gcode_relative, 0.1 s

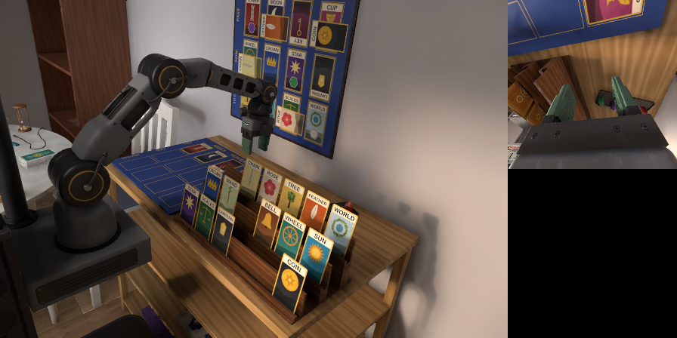R 604 -22 175, -7 1 -100, 100 -1 -7, 60. Base. Camera -162 -832 635, 62 65 -44, 75 -66 6

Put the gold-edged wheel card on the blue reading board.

G91 G1 X-12.5 Y-22.4 Z13.0 A-0.2 B-0.3 C0.0 S60.0
